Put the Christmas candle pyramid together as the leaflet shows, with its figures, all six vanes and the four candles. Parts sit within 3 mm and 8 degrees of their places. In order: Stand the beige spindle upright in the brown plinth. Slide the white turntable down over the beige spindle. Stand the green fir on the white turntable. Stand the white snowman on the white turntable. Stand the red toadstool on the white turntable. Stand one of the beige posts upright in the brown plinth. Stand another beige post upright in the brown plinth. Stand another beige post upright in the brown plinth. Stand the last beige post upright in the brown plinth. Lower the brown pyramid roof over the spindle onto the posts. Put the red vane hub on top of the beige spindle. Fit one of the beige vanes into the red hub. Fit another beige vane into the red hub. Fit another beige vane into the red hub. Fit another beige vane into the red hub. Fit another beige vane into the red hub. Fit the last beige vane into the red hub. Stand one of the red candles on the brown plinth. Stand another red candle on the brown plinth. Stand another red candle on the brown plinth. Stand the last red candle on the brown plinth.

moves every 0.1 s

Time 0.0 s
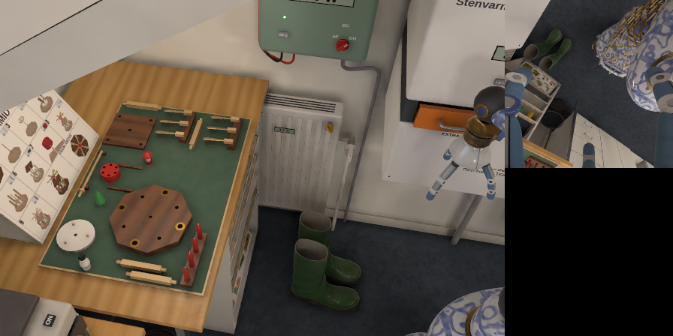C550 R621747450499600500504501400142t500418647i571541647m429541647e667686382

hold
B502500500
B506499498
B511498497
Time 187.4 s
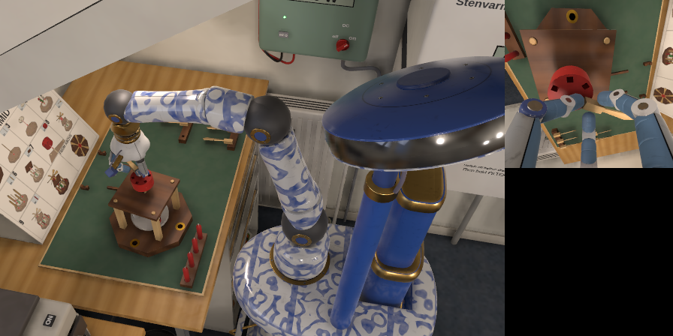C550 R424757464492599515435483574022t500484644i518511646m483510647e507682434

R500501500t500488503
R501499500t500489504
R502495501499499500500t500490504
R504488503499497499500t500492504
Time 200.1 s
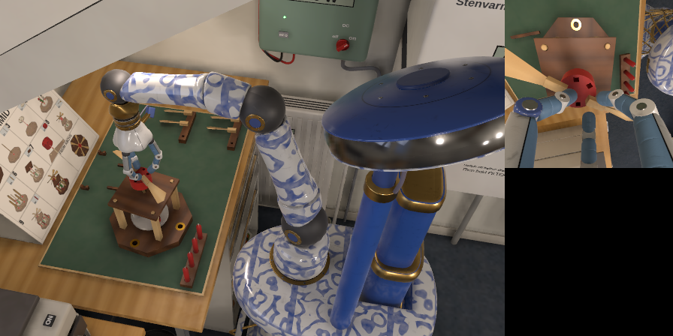C550 R430752460506599490564488424028t500475648i518510647m483510647e505684444

R507492539502506499500t500503499i502501500
R509502551502507499500
R510511558502506499500
R511518561502506499500
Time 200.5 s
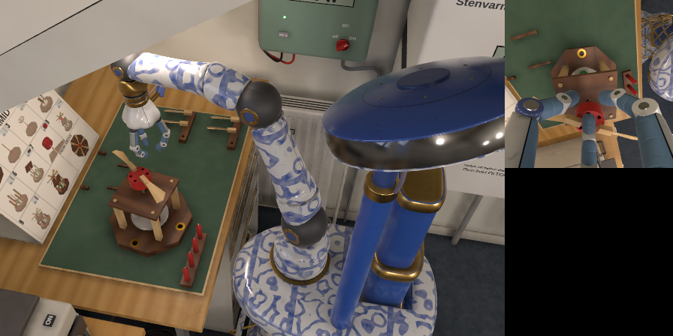C550 R433752480506599491557489418029t500478647i519511647m480512647e502687450

R511522559502505500500
R511524559503505500500
R511525558503504500500
R510527559502504500500
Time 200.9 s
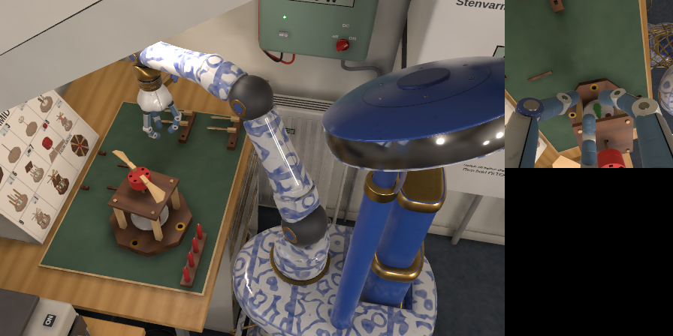C550 R436761505506600493551491414029t500478647i520511647m480512647e498693461

R510528557502504500500
R510530557503505500500
R510532555503505500500
R510534555503505500500
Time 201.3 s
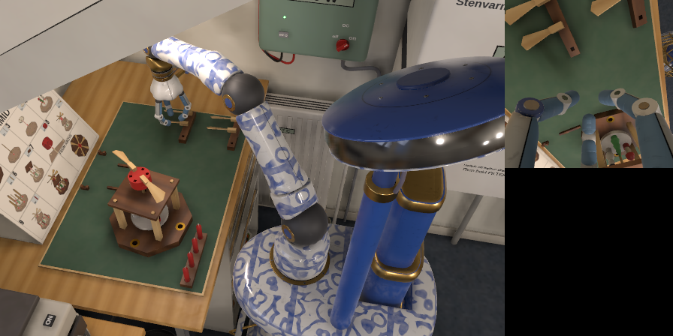C550 R439772526506600495546493411029t500478647i520511647m480512647e493703475

R508536551503505500500
R507538546503506500500
R506538538503506500500
R505535528503505501500
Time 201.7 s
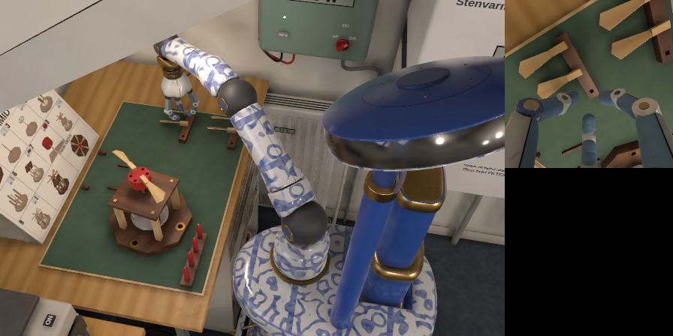C550 R442789548506600497537495407029t500478647i520511647m480512647e490719488

R502527517502503501500
R501517508
R500509503501501500500
hold
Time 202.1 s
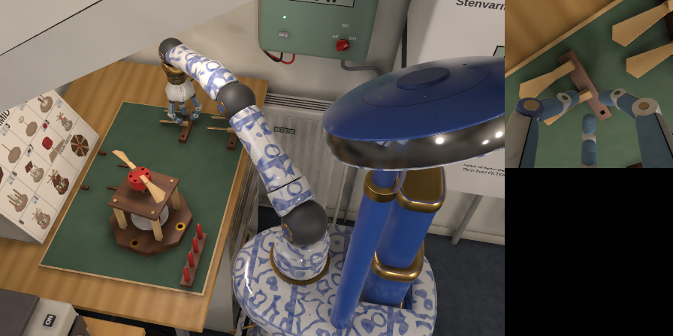C550 R443797553505600498534497406029t500478647i520511647m480512647e489724491

hold
hold
R500502499
R500506499501499500500
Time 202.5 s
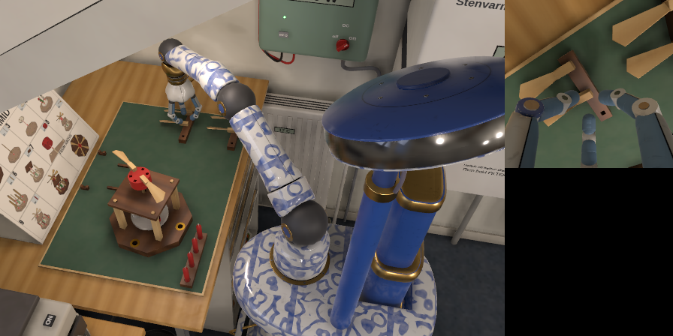C550 R443798553505600499534497406029t500478647i520511647m480512647e489723491

R500512499
R500515500
R500513500
R500508500
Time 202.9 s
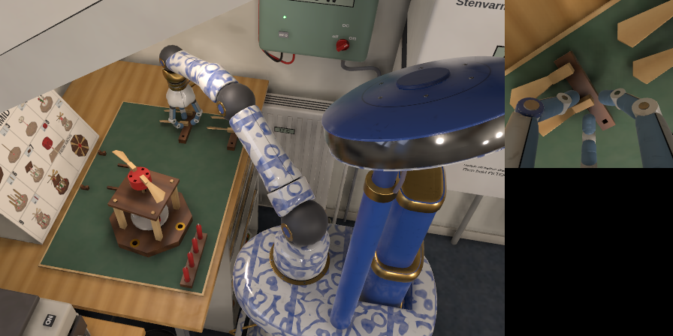C550 R443803553505600499535498406029t500478647i520511647m480512647e489724491

hold
hold
R500500500
Rt500506500i495498500m505497500
hold
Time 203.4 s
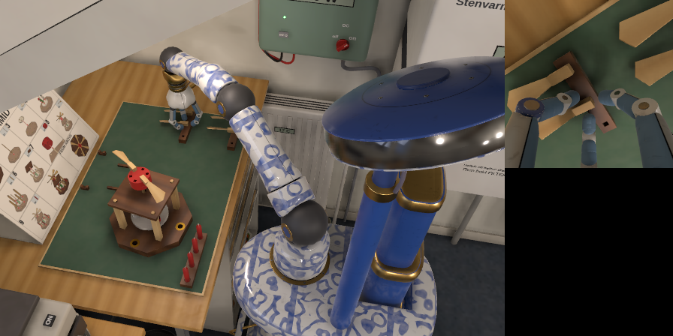C550 R442804553505600500535498406027t500479647i519511647m481511647e489724491

Rt500506500i495497500m505497500
Rt500506500i495497500m505497500
Rt500506500i495497500m505497500
Rt500504500i495497500m505497500
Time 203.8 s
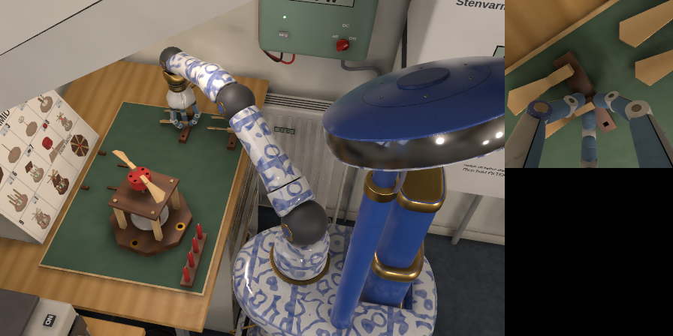C550 R442804553505600500535498406013t500486647i512507647m487508647e489724491

Rt500500499i495497499m501499499
Rt500504498i497498498m504497497
Rt500508496i493496496m508494495
Rt500511495i491495494m511493494
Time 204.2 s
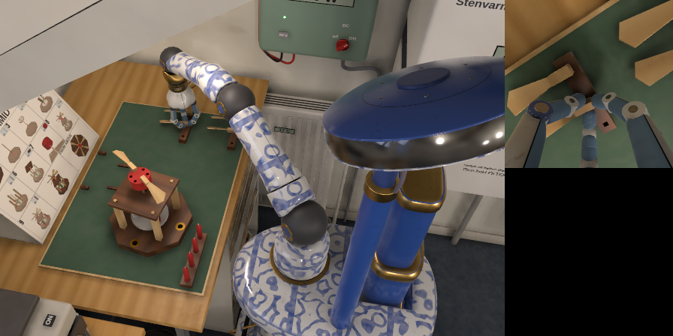C550 R443804553505600500535498406011t500487647i511506647m488508647e489724491

hold
Ri492495495
Rt500509496m510492495
Rm509492495
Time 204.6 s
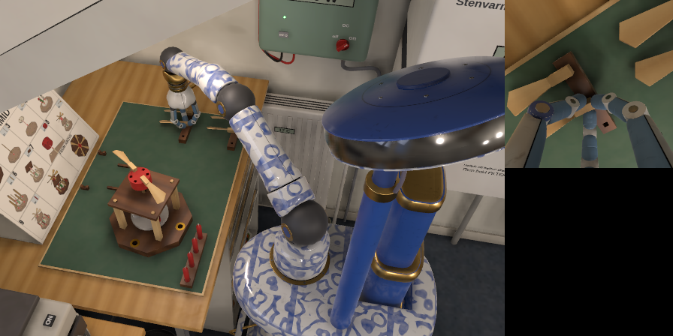C550 R443804553505600500535498406009t500488647i510506646m489508647e489724491

hold
hold
hold
Ri492495495m509491494
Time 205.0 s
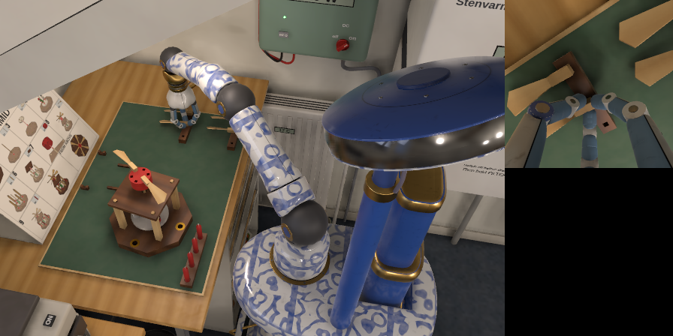C550 R443804553505600500535498406009t500488647i510506646m489508647e489724491

hold
R499497500t500510495i491495495m510490493
R499494500
R499492500i491494495
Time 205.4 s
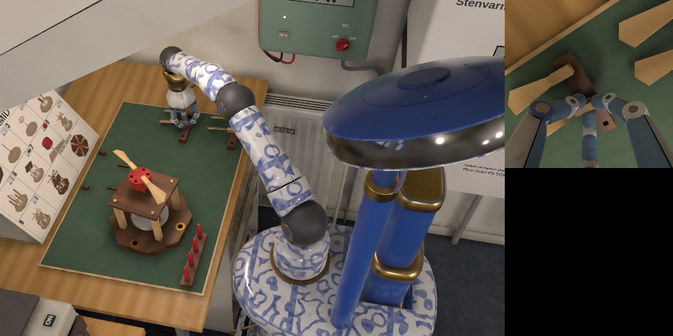C550 R442803553505600499535498406009t500488647i510506646m489508647e489724491

R499491500
R499492500
R499491499
R498485496500499500500
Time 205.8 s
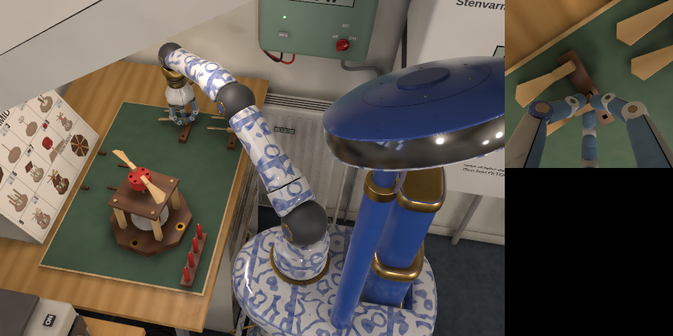C550 R442800553505600500535498406008t500488647i509505646m488507647e489723490

R497476491499498500500
R494467480499496501500
R491461470499495501500i492496495m510489493
R488459461498494501500
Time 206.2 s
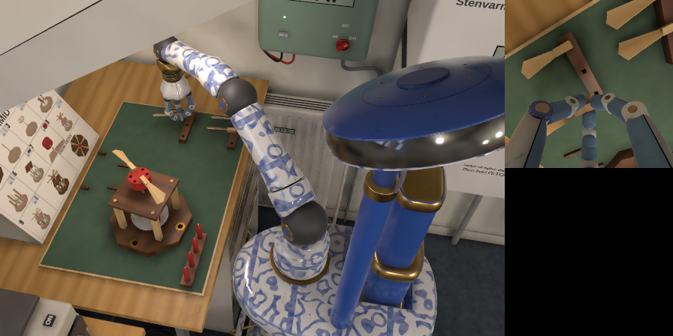C550 R440787545504600499539498408008t500488647i509505646m488507647e490715485

R486459455498494501500
R486462451498495501500
R486463447498496500500t500511495i493495496
R485465446498496500500
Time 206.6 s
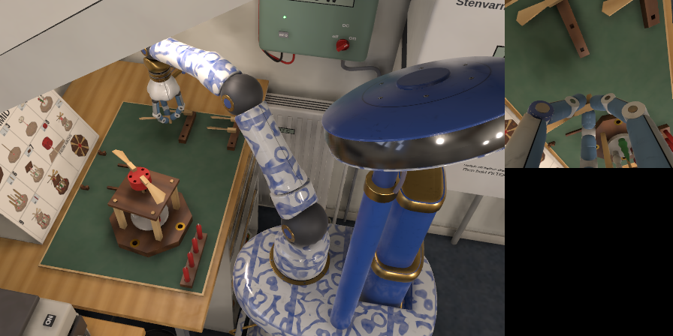C550 R435771525503600498546497411008t500488647i509505645m488507647e494701473

R485467446498496500500
R485468445498496501500
R485469444498496501500i494496497
R484471444498495501500
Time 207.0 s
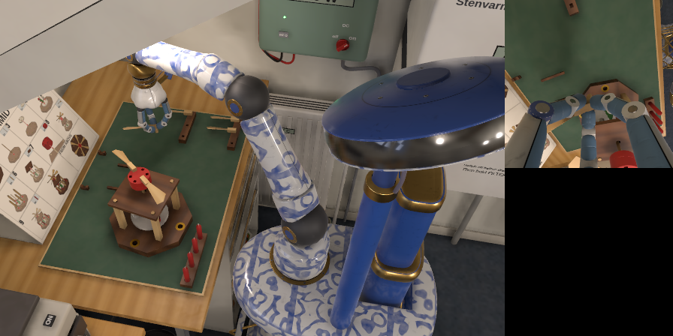C550 R430758502502600496551496414008t500487647i509505646m488507647e497693460

R484472443498495500500
R484475443498495500500
R484479443498495501500
R485486445498494502500
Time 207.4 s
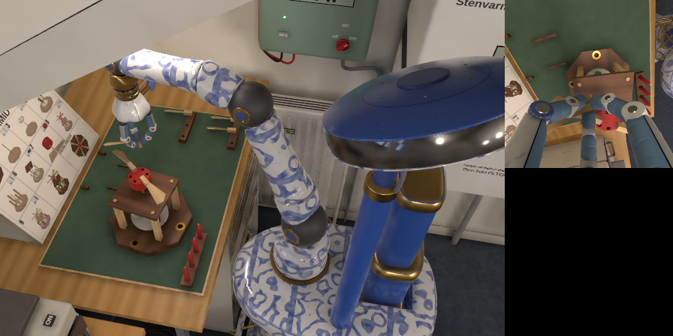C550 R424747478501600495558495418008t500487647i509505646m488507647e499688451

R487495452498494502500
R490504463498494501500
R493510476498495501500
R497511488
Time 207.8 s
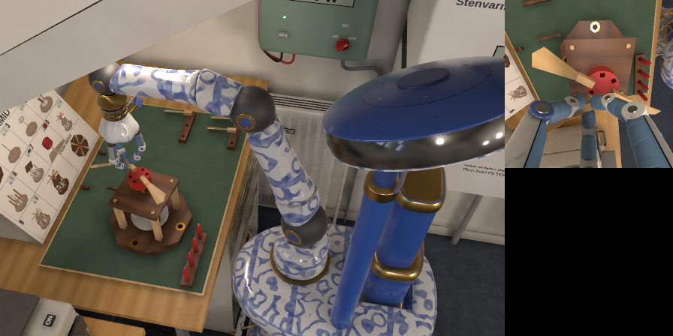C550 R421748461500600493564494424008t500487647i509505646m488507647e499687446

R499508496
hold
R500501500
Rt499511494i495496497
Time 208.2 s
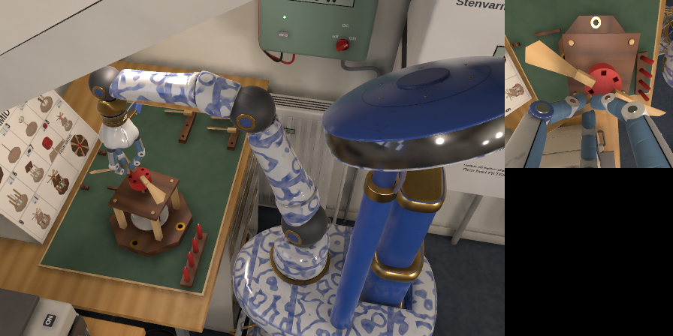C550 R420750460500600492565494424008t500487647i509505646m488507647e500687446

hold
hold
R501501500
R501502500
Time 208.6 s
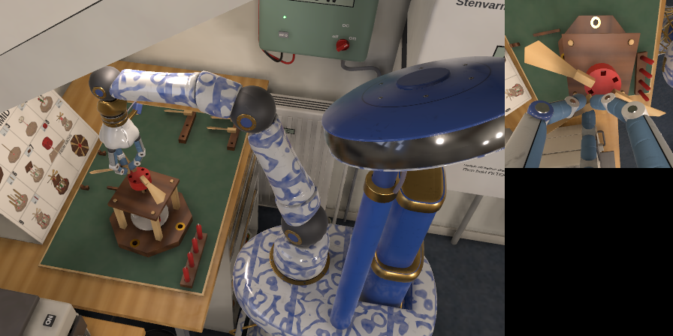C550 R421751460499600492565494424008t500488647i509505646m488507647e500687446

R501504499
R501506499500499500500
R501507499
R501506500
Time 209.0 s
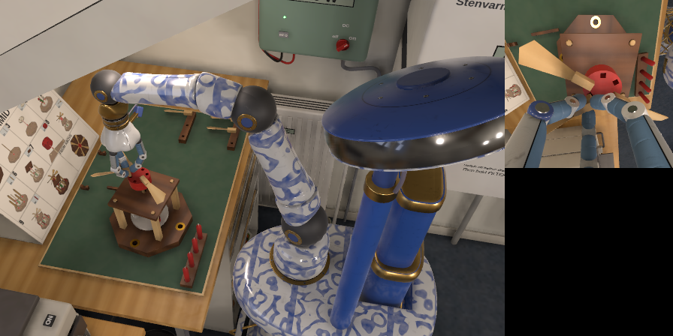C550 R421753460500600492566494425008t500488647i509505646m488507647e500686446

R501504500t499511495i496497498
R500502500
R500501500
hold
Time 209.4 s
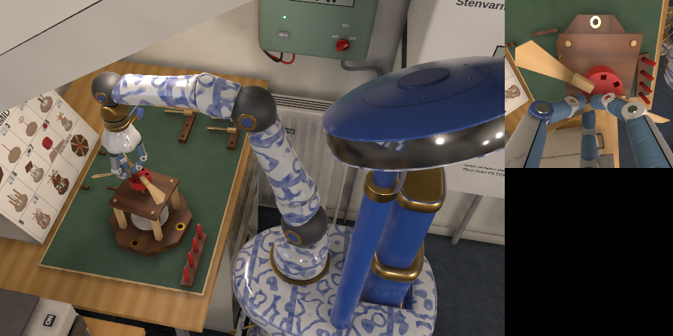C550 R421754460500600492565494425009t500488647i509505646m488507647e500686446

hold
hold
R500501500501500500500
R501503500502500501500
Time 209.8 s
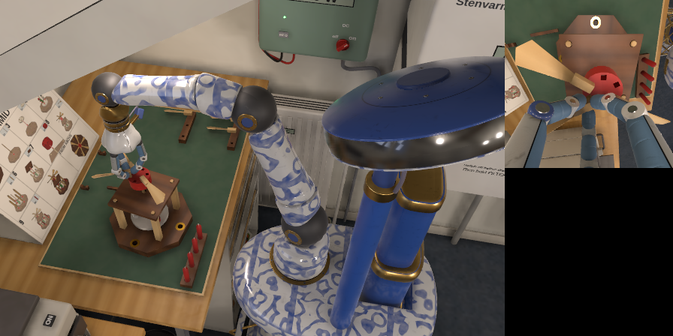C550 R421754460499600493565495425009t500488647i509505646m488507647e500686446

R501505499502500501500
R501506499502500501500
R500505499
R501503500
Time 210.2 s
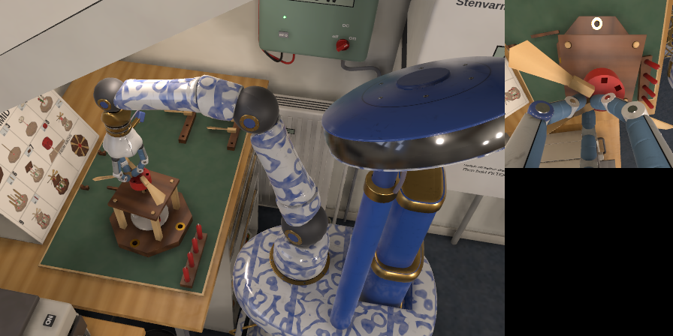C550 R421757460498600495566497425009t500488647i509505646m488507647e501686445

hold
hold
hold
Rt499506498i498498499m506494497
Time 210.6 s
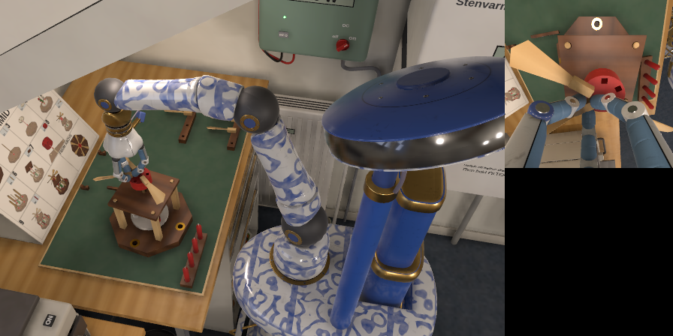C550 R421757460498600495566497425009t500488647i509505646m488507647e501686445

Rt500499500i499500500m501500500
Ri501501500m499500500
Rt500499500i502501500m499501500
Rt500499499m498501499
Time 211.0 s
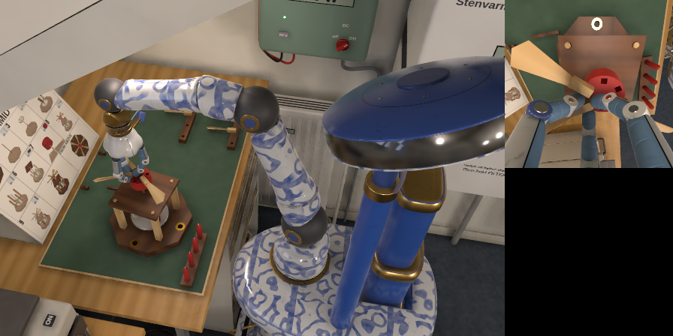C550 R421757460498600495566497425013t500485648i511506646m486508648e501686445

Rt500498499i503502500m498501499
Rt500494499i506503500m495502499
Rt500495500i506503500m496502500
Rm498501500
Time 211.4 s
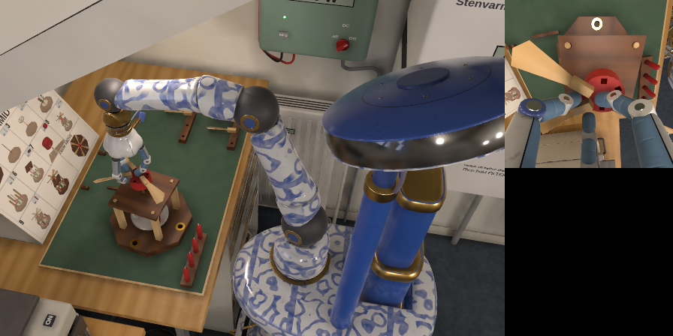C550 R421757460498600495566497425022t500480647i515508646m483510646e501686445

hold
R500498500
R500495500i501501501
R501490502500501500500
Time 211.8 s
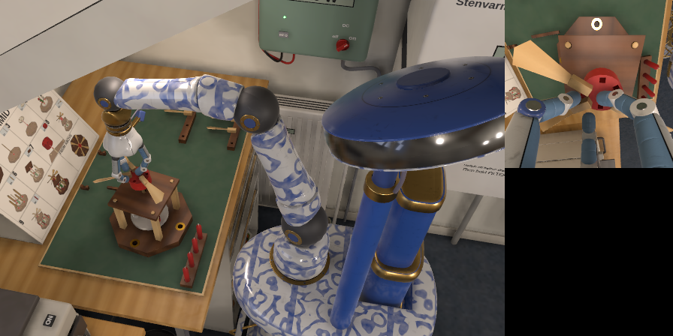C550 R421755460498600495565497424025t500480647i518510647m482510647e501686445

R502484506500502500500
R505483517501503500500t500498500i502501500m498501500
R508486532501505499500
R512494546501506499500
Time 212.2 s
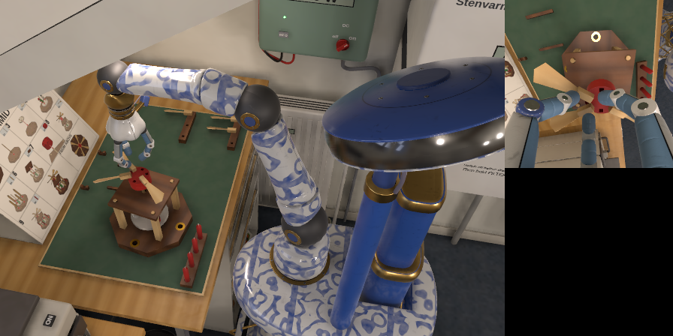C550 R424749469498600496561498421028t500478647i519511647m481511647e502686446

R515504556501506499500
R517512563501506499500
R517517564501505499500
R517521562501505500500
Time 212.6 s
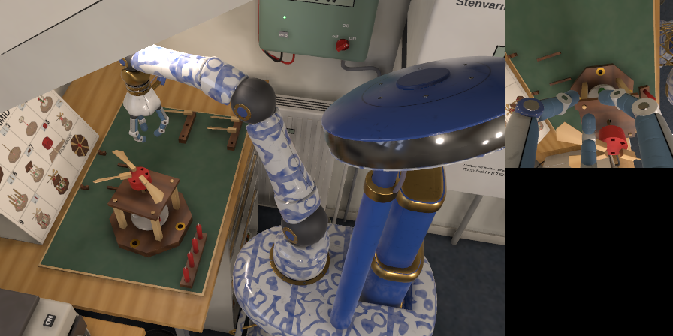C550 R429755496499600497555498416029t500478647i520511647m480511647e500689455

R518523562501505500500
R517524561501504500500
R517525562501504500500
R517527561501504500500
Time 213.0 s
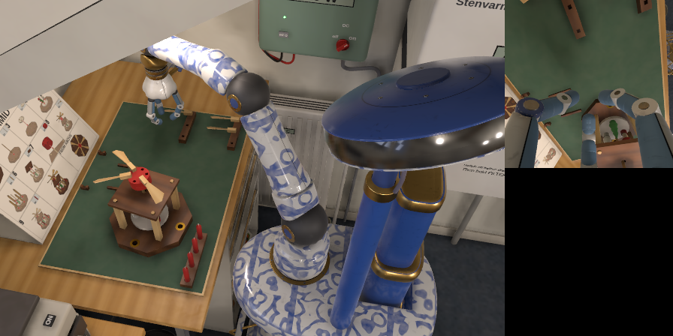C550 R435763518499600497550498413029t500478647i520511647m480511647e497696468

R516528561502504500500
R516530560502504499500
R516532559502505499500
R515535556502505500500
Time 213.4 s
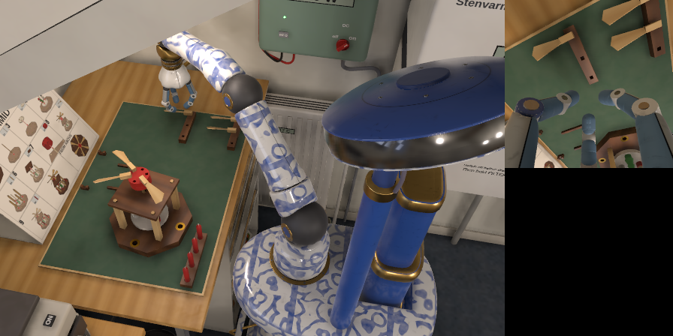C550 R441777547500600498543498410029t500478647i520511647m480511647e493711483

R514537553502506500500
R511538544502506500500
R508537533502505500500
R504529521502504500500
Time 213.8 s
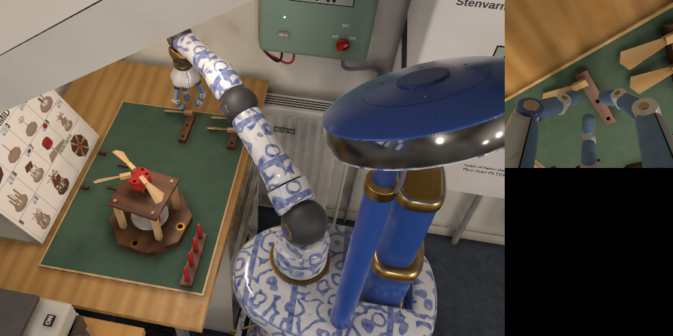C550 R445793564501600500536499407029t500478647i520511647m480511647e490731496

R501518510
R500509504
R500503501
hold
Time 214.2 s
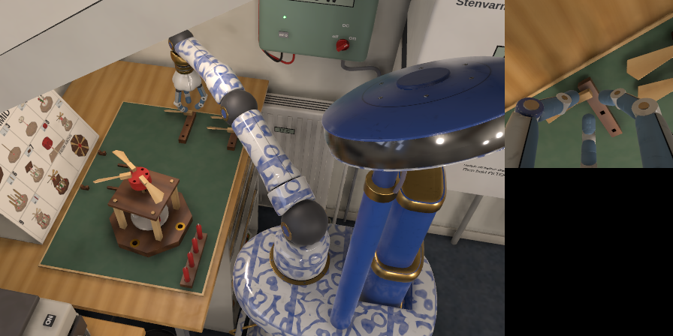C550 R445797566501600500535500406029t500478647i520511647m480511647e490736498

hold
hold
hold
R499504500
R499508499
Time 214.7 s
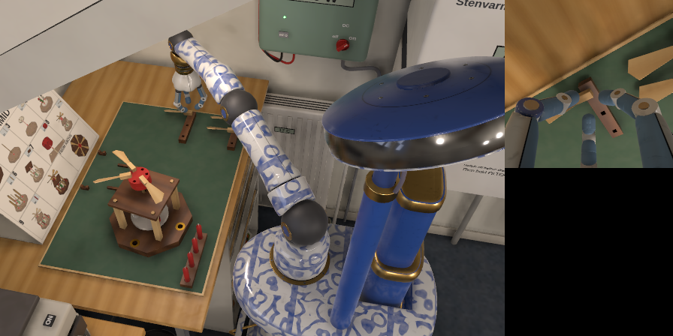C550 R445798566500600501535501406029t500478647i520511647m480511647e490735497

R499514499
R499517500
R500515500
R500508500
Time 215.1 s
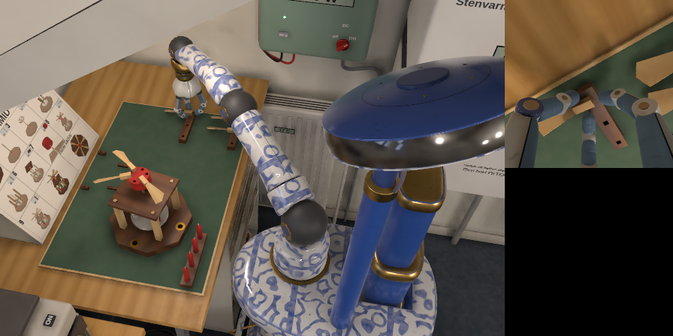C550 R445804565501600501535500406029t500478647i520511647m480511647e490736498

R500503500
hold
R500500500
Rt500503500i497498500m503499500
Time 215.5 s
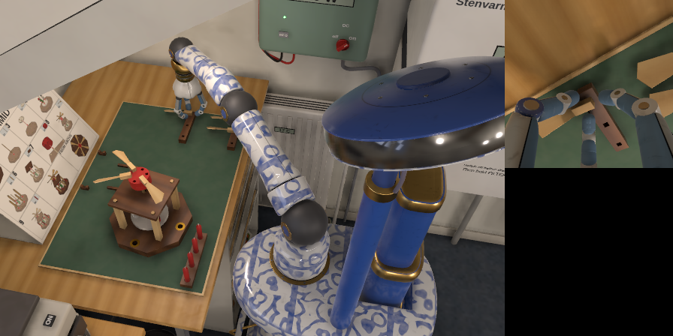C550 R445804565500600501535500406029t500478647i520511647m480511647e490736498

Rt500506500i495497500m504498500
R500499500499500500500i495497500m504498500
Rt500506500i495497500m505497500
R500500500t500505500i495497500m504497500
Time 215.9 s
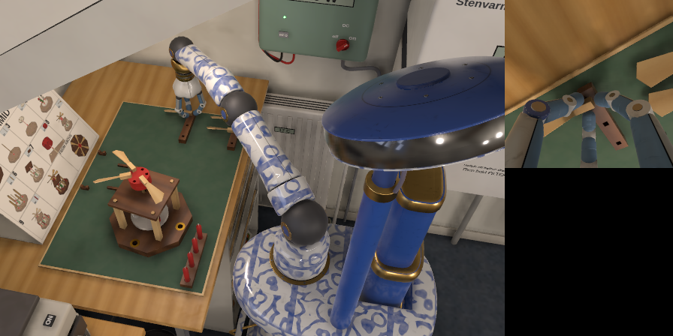C550 R445804565500600500535500406016t500485647i514508647m485508647e490737498

Rt500506500i495497500m505497500
Rt500501500i494497500m501500500
Rt500500499i496498499
Rt500505497i495497497m505496497
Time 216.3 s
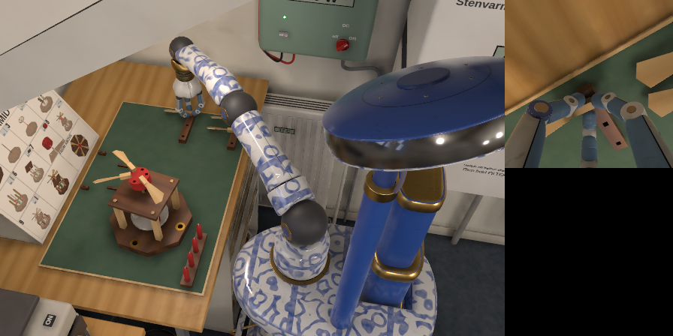C550 R445804565501600500535500406012t500486647i510506648m487508647e490737498

Rt500509496i492496495m510493495
Rm509494495
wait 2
R499497500i493496496m507493496
R499494500
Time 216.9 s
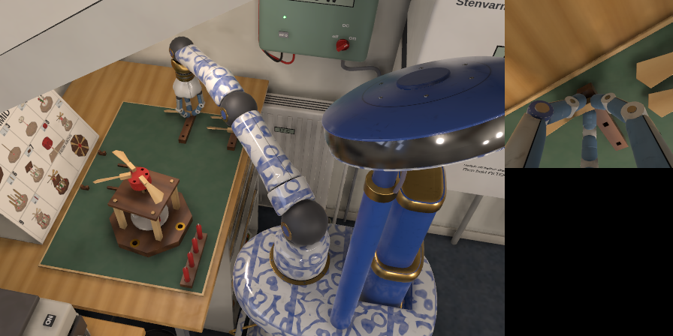C550 R445804565501600500535500406009t500488647i510506647m488508647e490737498

R499492500t500508496i492495495m508492495
R499491499t500509496i491494494m509491494
R500493499m510492494
R500491499m510492494
